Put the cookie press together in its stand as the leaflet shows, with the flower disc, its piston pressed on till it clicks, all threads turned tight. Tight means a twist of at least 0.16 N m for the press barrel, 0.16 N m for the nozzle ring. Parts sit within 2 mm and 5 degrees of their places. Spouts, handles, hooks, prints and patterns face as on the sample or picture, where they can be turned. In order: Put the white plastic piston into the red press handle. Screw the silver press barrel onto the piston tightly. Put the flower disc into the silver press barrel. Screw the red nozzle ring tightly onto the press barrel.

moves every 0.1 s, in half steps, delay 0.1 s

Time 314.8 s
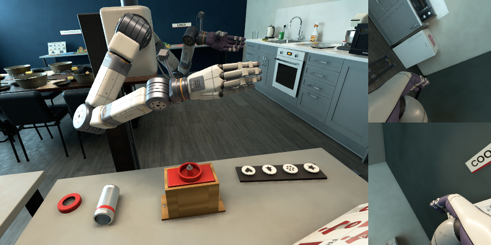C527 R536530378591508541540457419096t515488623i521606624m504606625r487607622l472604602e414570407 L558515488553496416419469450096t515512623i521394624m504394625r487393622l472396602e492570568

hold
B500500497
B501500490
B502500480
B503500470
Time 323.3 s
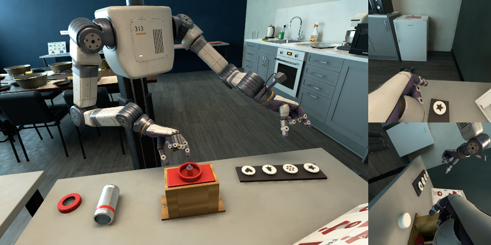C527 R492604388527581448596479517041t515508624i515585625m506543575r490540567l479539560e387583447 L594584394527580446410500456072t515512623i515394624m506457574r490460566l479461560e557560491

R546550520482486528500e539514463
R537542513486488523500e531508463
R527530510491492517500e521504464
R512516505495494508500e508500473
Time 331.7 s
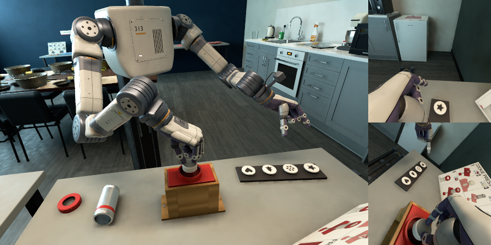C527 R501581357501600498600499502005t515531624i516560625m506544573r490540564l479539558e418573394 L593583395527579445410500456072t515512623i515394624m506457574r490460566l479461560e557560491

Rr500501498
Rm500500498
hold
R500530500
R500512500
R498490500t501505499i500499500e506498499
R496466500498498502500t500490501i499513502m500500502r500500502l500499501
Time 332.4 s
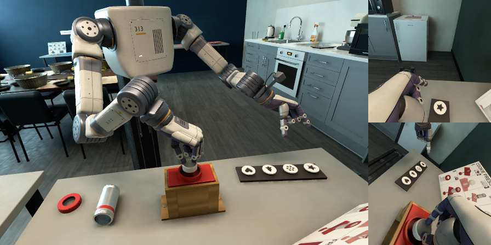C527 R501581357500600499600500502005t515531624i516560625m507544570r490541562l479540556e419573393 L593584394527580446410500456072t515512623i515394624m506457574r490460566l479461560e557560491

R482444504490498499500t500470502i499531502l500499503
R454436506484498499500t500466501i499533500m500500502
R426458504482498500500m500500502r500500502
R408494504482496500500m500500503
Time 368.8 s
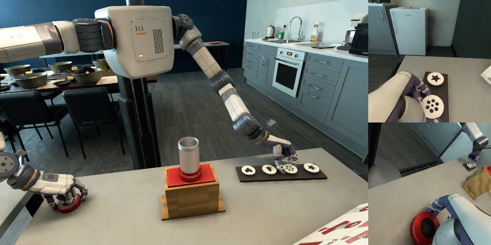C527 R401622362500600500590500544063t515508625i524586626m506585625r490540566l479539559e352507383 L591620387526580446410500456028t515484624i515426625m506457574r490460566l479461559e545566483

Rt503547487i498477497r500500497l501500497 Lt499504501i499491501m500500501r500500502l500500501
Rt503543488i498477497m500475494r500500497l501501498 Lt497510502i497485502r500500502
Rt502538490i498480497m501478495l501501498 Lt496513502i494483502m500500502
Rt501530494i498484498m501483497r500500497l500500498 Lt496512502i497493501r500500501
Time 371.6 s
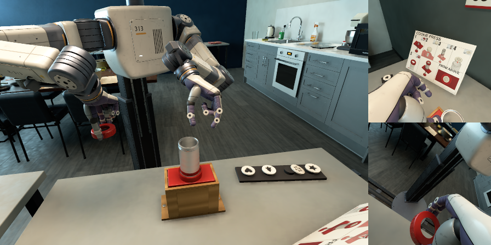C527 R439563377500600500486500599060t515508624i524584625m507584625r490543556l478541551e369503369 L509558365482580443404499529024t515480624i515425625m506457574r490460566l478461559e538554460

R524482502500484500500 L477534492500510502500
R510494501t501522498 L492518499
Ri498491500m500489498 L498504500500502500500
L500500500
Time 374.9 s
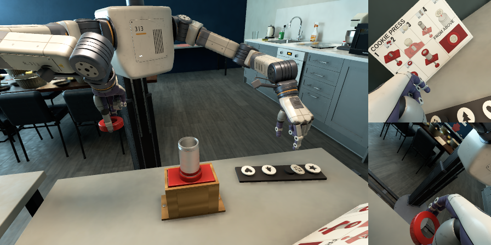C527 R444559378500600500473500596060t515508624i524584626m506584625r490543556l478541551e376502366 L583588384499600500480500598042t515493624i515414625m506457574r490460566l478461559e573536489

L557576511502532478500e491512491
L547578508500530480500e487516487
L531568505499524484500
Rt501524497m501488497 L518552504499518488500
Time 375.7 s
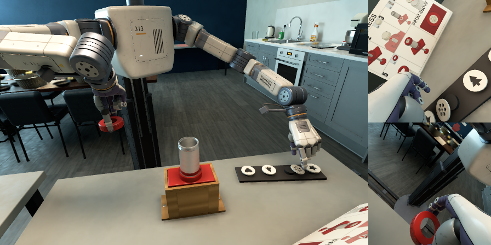C527 R444559378500600500473500596060t515508624i524584626m507584625r490543556l478541551e376502366 L596609386517599498508500600042t515493624i515414625m506457574r490460566l478461559e569542486

hold
L500500500
hold
L498500500
hold
L498500500
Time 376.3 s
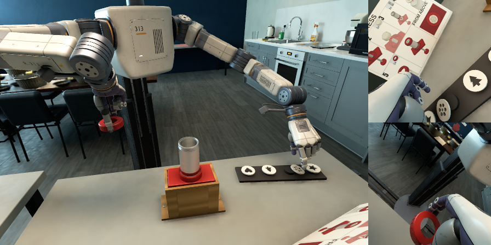C527 R444559378500600500473500596060t515508624i524584626m507584625r490543556l478541551e376502366 L596609386517598498508500600042t515493624i515414625m506457574r490460566l478461559e569542487

hold
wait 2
L504518502
L506536503500498500500
L506542501
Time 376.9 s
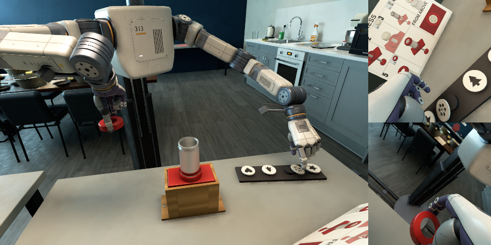C527 R444559378500600500473500596060t515508624i524584626m507584625r490543556l478541551e376502366 L596610386517598499508500600042t515493624i515414625m506457574r490460566l478461559e569542486

L506536499
L504530500
L504524502t501493500i500506500
L502516500t501488500i500512500
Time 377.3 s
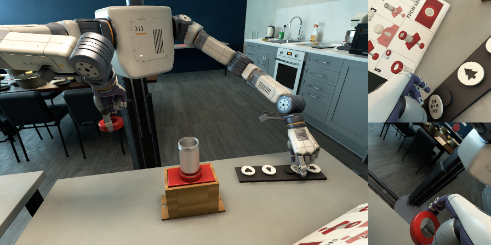C527 R444559378500600500473500596060t515508624i524584626m507584625r490543556l478541551e376502366 L597618386517598499507500600042t515493624i515414625m506457574r490460566l478461559e566545484

Lt500498500i500503500
Lt500494500i500505500m500500499r500499499
Lt500486498i501512498m500500497r500500497l501500498
Lt501477496i502521496r500500497
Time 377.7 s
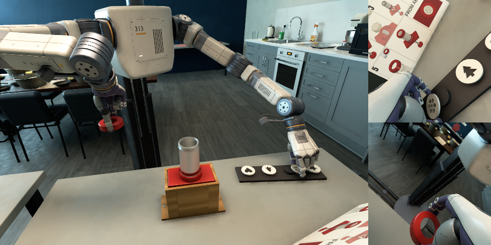C527 R444559378500600500473500596060t515508624i524584626m507584625r490543556l478541551e376502366 L598620386517598499507500600032t515486624i515421626m506457574r490460566l478461559e565546483

Lt501479496i502520496m500500497r500500497l501499497
Lt502479495i502521495m500500497r500500497
Lt502479495m500500497r500500497l501500498
Lt502481496i502519496m500500497r500500497l500500498
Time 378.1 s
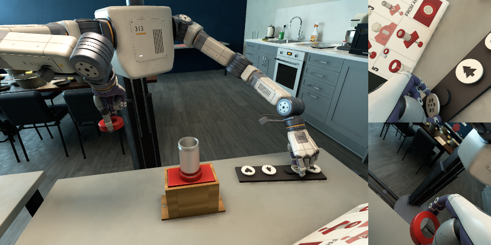C527 R444559378500600500473500596060t515508624i524584626m507584625r490543556l478541551e376502366 L598620386517598499507500600025t515480624i515424625m506457570r490460562l479460556e565546483

Lt501483497i502517497m500500497l500500498
L500500500t501486498i502515498m500500497r500499497l500500498
L494490501t501488498i501513498m500500497l500499498
L486478499t501489498i501511498r500499498l500499498
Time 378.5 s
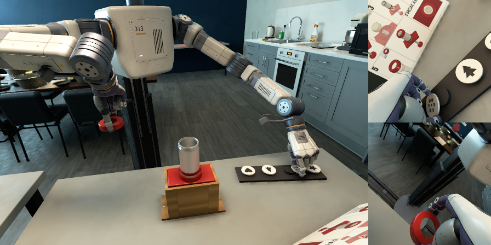C527 R444559378500600500473500596060t515508624i524584626m507584625r490543556l478541551e376502366 L598620386517598499507500600025t515480624i515424625m506457566r490460559l479460554e565546483

L480460496500504500500t501494499i501507499m500499498r500499498l500499498
L473448492500512498500t501496500i501504500m500499500r500498499l500499499
L461432485500522496500t501494499i501506499m500499501r500499501l500500501e521472512
L446422479499530494500t501489498i501511498r499499501e520468504
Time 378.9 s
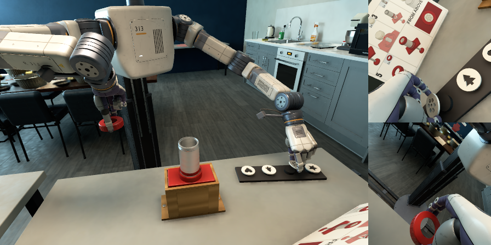C527 R444559378500600500473500596060t515508624i524584626m507584625r490543556l478541551e376502366 L593611385519598498513500599027t515481625i515424625m506456564r490458557l478459551e569542487

L433418474499534494500t500488498i501512498m500500499r499499500l501500500e516468499
L427422470497536494500t500486497i501514498r500499499
L423424469497538494500t500485497l500499499
L421428469497538494500t501486497r500500499
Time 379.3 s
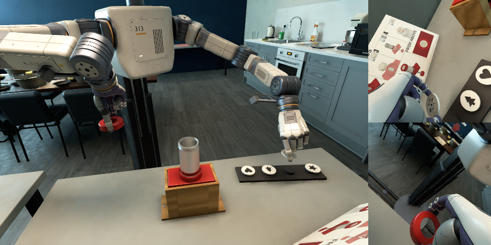C527 R444559378500600500473500596060t515508624i524584626m507584625r490543556l478541551e376502366 L581596380522597492533500594026t515481624i515424625m506455563r490457557l479459552e571537486

L419430471497538494500t501487498i501513498
L417434471495538494500
L415436471495538494500t501489498i501512498
L413436469495538494500i501511498e491474461
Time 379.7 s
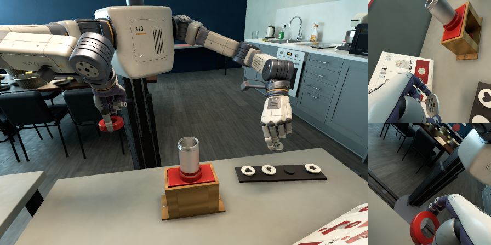C527 R444559378500600500473500596060t515508624i524584626m507584625r490543556l478541551e376502366 L564581374523596484558500581026t515480624i515424625m506456563r490457556l478458551e571533481

Re502492500 L415440471496536496500t501490499i501510499e488472459
L411440472494538497500
L409444474494538497500m500499499
L409448474494538497500t501491499i501509499
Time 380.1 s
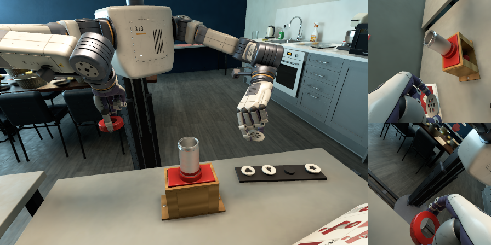C527 R444559378500600500473500596060t515508624i524584626m507584625r490543556l478541551e376501365 L543567367520594472580500560026t515480625i515424625m506455563r490457556l478458551e567527471

L405450474494538497500t500493499i501507499
L404458476494536497500t500495499i501506499m500501502l501501501
L400468483494536499500t500496499i501505499m500501503r500501502
L399480489494538499500m500501503l501501502
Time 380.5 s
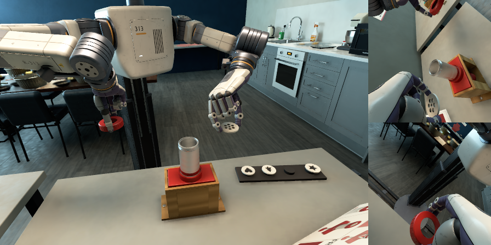C527 R444559378500600500473500596060t515508624i524584626m507584625r490543556l478541551e376501365 L525558362515592464592500539027t515481625i515424625m506455563r490457556l478458551e562525463

L408504500494536499500t501491498i501508499e469504469
L417524511494536501500t501485497i501513498
L443538519494528501500t502480496i502519497m500500499r500499499l500500499
L468536519496520500500i502520496m500499498r500499498l500499498
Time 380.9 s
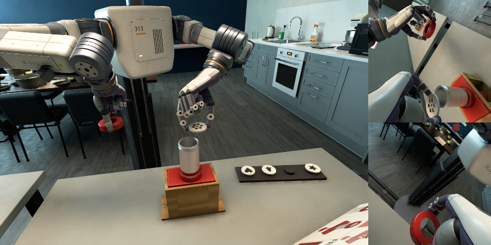C527 R444559378500600500473500596060t515508624i524584626m507584625r490543556l478541551e376501365 L505557361506590458599500513026t515481624i515424625m506456566r490458558l479459553e555526456

L487524511498510500500
Lt501483497i501517497
Lt501485497i501514497m500500499
Lt501487498i501512498r500499499
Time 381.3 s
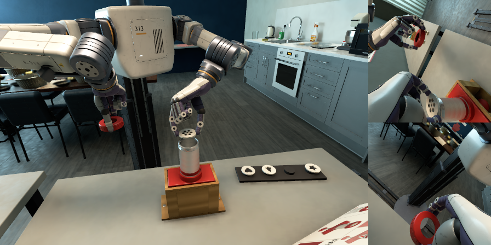C527 R445559378500600500473500596060t515508624i524584626m507584625r490543556l478541551e376501365 L501563364502589455600500504026t515480624i515424625m506455564r490457557l478458551e554530457

Lt500490499i501509499
L501500492t500491499
L502502482i501508499
L504502476500502500500t501492499
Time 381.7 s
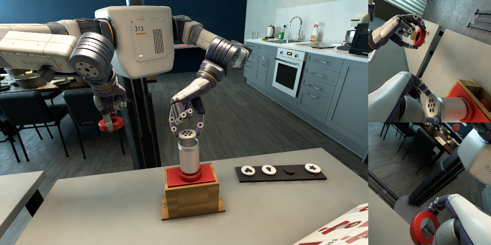C527 R444559378500600500473500596060t515508624i524584626m507584625r490543556l478541551e376501365 L501563363501589455600500504026t515481625i515424625m506455563r490457556l478458551e554530456

L504502478t501493499i501507499m500500501r500501500
Lr500501501l500500501
L502500496498500500500
Lt500492499i501508499
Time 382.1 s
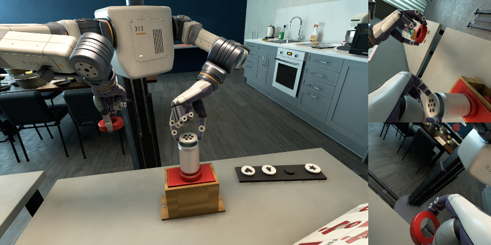C527 R444559378500600500473500596060t515508624i524584626m507584625r490543556l478541551e376501366 L501563359501589455600500503026t515481625i515424625m506455564r490458557l478458552e551529454

Lt500490498i501510499
L500502500m500500499r499499499l501500499
L500508500
L502512500502500500500
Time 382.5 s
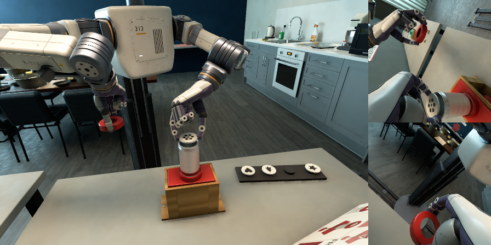C527 R444559378500600500473500596060t515508624i524584626m507584625r490543556l478541551e376501365 L501563359501589455600500503026t515480624i515424626m506455563r490457557l478458552e551529454

L502512500i501511498
L500508498t501493499i501508499
L500508500t500497500i500503500
L500508500t500501500i500498500
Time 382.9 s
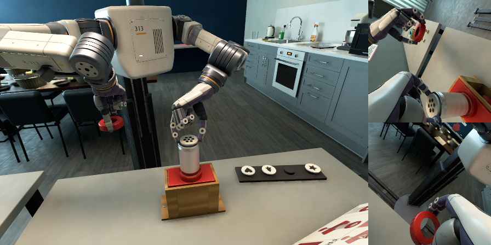C527 R444559378500600500473500596060t515508624i524584626m507584625r490543556l478541551e376501365 L501565359501589455600501503026t515481624i515424625m506455563r489457556l478458551e551530454

L500506500500500498500t500503500i500496500
L500506498t500504500i501494500
Lt500508500i501492500m500501505r500502503l500502504
Li501494500m500500506r500501503l500501503
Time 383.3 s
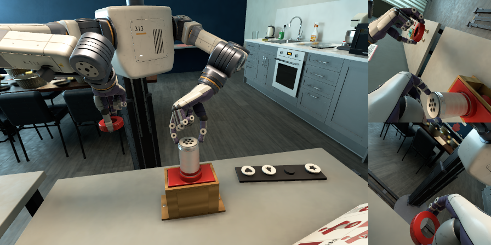C527 R444559378500600500473500596060t515508624i524584626m507584625r490543556l478541551e376501365 L501566359501589455600500503033t515485624i515418625m506455563r489457556l478458551e551530454

Lt500504500i500497500m500500506r500502506l501502506
Li500501500m500500506l501501504
Li500502500m500501505r500500502l501501504
Li500502500r500500502
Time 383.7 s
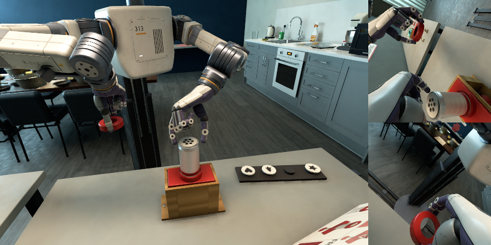C527 R444559378500600500473500596060t515508624i524584626m507584625r490543556l478541551e376501365 L501566359501589455600500503040t515490624i515415625m506456572r490459563l479461557e550531454

R510496495500496500500 L503488506r500501503l500500502
R527492490500488500500 L505468516m500500501
R549488484500478500500 L515450535r500500502
R566486478500470500500 L529446556e552478540
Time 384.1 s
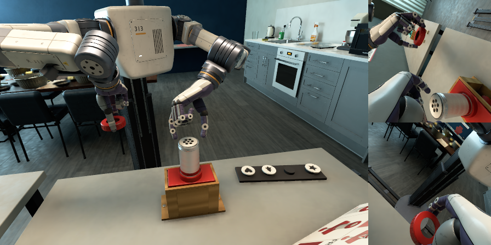C527 R448558376500600500468500595060t515508624i524584626m507584625r490543556l478541551e379500364 L502561361501589455600500503039t515490624i515416625m506457574r490460565l478461560e552529455

R580484473500466502500 L541450575
R584482473500464502500 L550462586
R584484473500464500500e607488483 L552478592
R584486471498462500500e608484491 L554488594
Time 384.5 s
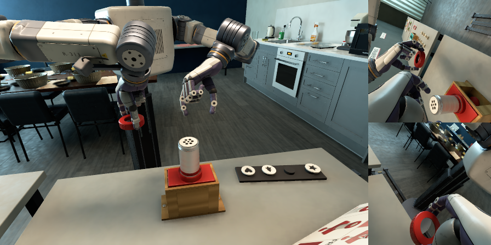C527 R464555371500600501446499584060t515508624i524584626m507584625r490543556l478541551e399499358 L511552376502589455600500503039t515490624i515416625m506456574r490460566l478461560e564527466

R584490471498462500500e610466501 L554494594
R584494473498462500500e611454510 L554498594
R586494469498464500500e608464517 L556498594
R584502471500464500500e606478523 L554500592
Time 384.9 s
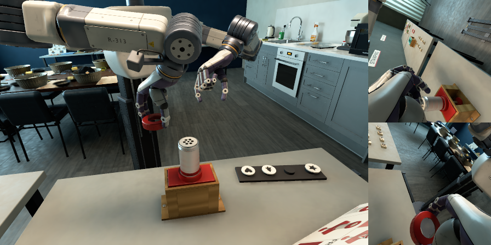C527 R482553364499600500425499566060t515508624i524584626m507584625r490543556l478541551e423493358 L522550396501589455600500503039t515490624i515416625m506456574r490460566l478461560e574528485

R578514473500464500500e599490528 L543502579
R572524474498464500500t502524497m500488498e591502530 L531500558
R556534477498468500500e572516526 L519502536
R533538485498476498500e543522514 L509500513
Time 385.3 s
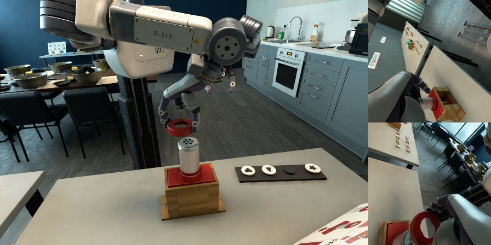C527 R498556359499600500410499545060t515508624i524584626m507584625r490543556l478541551e444491363 L531551411501589455600500503039t515490624i515416625m506456574r490460566l478461560e579528503

R513530493500486498500e519514506
hold
R500504500
hold
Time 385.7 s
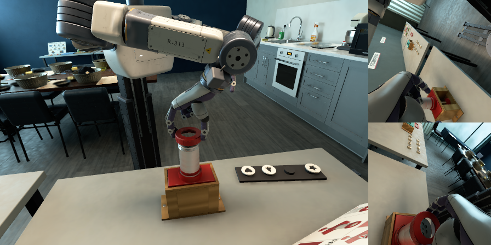C527 R501561357499600500407499537060t515508624i524584626m506584625r490543556l478541551e450493365 L531551412501589455600500503039t515490624i515416625m506456574r490460566l478461560e580527505

R500500500
hold
hold
hold
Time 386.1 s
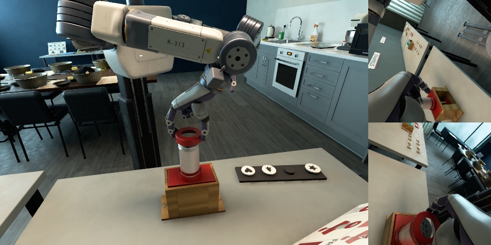C527 R501561357500600500407500537060t515508624i524584626m506584625r490543556l478541551e450494365 L531551412501589455600500503039t515490624i515416625m506456574r490460566l478461560e580527505

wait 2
R500506500
R498512502
R498514502498500502500
R498512500
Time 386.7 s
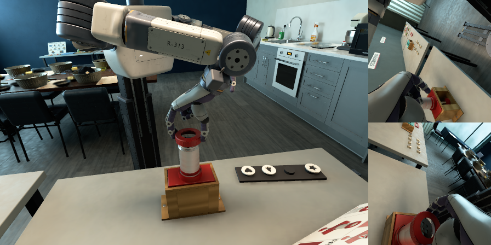C527 R501562358500600500407500537060t515508624i524584626m506584625r490543556l478541551e450494365 L531551412501589455600500503039t515490624i515416625m506456574r490460566l478461560e580527505

R500510500
R500508500
R500508500
R500508500500504500500t500522497i498490499m501489498
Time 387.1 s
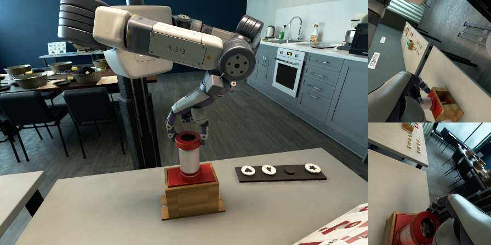C527 R501564358499600499407499537060t515508624i524584626m506584625r490543556l478541551e451495365 L531551412501589455600500503039t515490624i515416625m506456574r490460566l478461560e580527505

R502506500500524500500t500518499i498492500m501491499
R502504500500550498500t500516499i498493500
R500504502502578498500t501514499i498494500m501492499e475512488
R500504500502598500500
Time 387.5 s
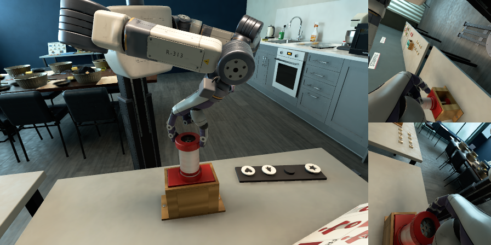C527 R501565358499600499415500552061t515508624i523585626m507584625r490543556l478541551e450497365 L531551412501589455600500503039t515490624i515416625m506456574r490460566l478461560e580527505

R502504500500610500500t501516499i499493500m500492499e444512477
R502504500500610500500t501518499i499492500m500491499 L500500500
R500504500500612500500t501519499m500490499e410498476
R500504500502612500500i499491499
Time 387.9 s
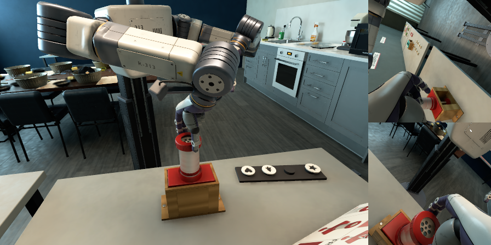C527 R501565358499600500472500596061t515508624i523585626m507584625r490543556l478541551e439499360 L531550412501589455600500503039t515490624i515416625m506456574r490460566l478461560e580527505

R502504500502612498500t502520498e392490483
R502504500500610498500t502521498m499490498
R500502500500612500500t502520498e399478497
R500504500500610500500
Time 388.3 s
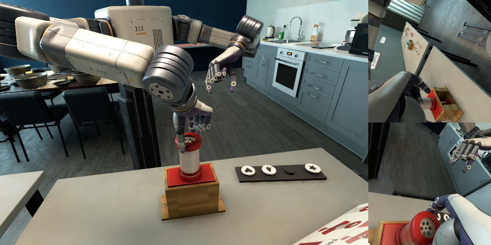C527 R501566358499600500550500587061t515508624i523584625m507584625r490543556l478541551e418497357 L531551412501589455600500503039t515490624i515416625m506456574r490460566l478461560e580528505

R502504500500600498500t501518499i499493500m500491499e434460508
R500502500500588498500t501517499m500492499e459446512
R500502500500576498500t501517499i499494500m500493499
R502504500500558498500t501518499i499493500m500492499e505428516
